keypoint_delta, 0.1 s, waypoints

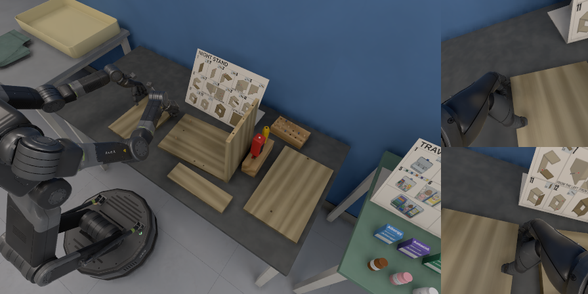R -288 1023 915, -39 92 5, 73 27 63, 57, tips 15 -1 125, 11 99 124, 6 43 74, -10 40 66, -21 39 60. L -442 1023 1025, 18 92 -35, -35 -27 -90, 57, tips 15 0 124, 11 -99 124, 6 -44 74, -10 -40 66, -22 -39 60. Base. Camera 1050, 0 83 56, 100 0 0

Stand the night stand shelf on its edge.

R492501507508502508484494491t500500500i509490503m500500500r500500500l500500500 L509502495500499501500497491t500500500i505509502m500500500r500500500l500500500 B500500500
